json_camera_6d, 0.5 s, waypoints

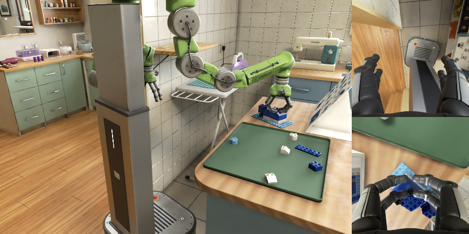R 502 -22 1309, 1 93 38, -98 -6 19, 6, tips 18 -11 131, 18 11 130, -18 13 131, -18 -13 131. L -158 -120 1548, 1 92 38, 80 22 -55, 126, tips 18 74 147, 18 -74 147, -18 -74 147, -18 74 147. Base. Camera 549, -1 -93 -38
{"right": {"position": [0.502, -0.022, 1.309], "rotation": [-0.200, 0.374, -0.906, -0.980, -0.065, 0.190], "gripper": 0.006, "thumb": [0.018, -0.011, 0.131], "index": [0.018, 0.011, 0.130], "middle": [-0.018, 0.013, 0.131], "ring": [-0.018, -0.013, 0.131]}, "left": {"position": [-0.158, -0.120, 1.548], "rotation": [0.594, -0.311, 0.742, 0.805, 0.220, -0.551], "gripper": 0.126, "thumb": [0.018, 0.074, 0.147], "index": [0.018, -0.074, 0.147], "middle": [-0.018, -0.074, 0.147], "ring": [-0.018, 0.074, 0.147]}, "base": [0.000, 0.000, 0.000]}

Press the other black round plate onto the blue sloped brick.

{"right": {"position": [0.502, -0.020, 1.310], "rotation": [-0.200, 0.372, -0.906, -0.980, -0.065, 0.190], "gripper": 0.006, "thumb": [0.018, -0.011, 0.131], "index": [0.018, 0.011, 0.130], "middle": [-0.018, 0.001, 0.125], "ring": [-0.018, 0.000, 0.124]}, "left": {"position": [-0.158, -0.120, 1.548], "rotation": [0.594, -0.311, 0.742, 0.805, 0.221, -0.551], "gripper": 0.126, "thumb": [0.018, 0.074, 0.147], "index": [0.018, -0.074, 0.147], "middle": [-0.018, -0.074, 0.147], "ring": [-0.018, 0.074, 0.147]}, "base": [0.000, 0.000, 0.000]}
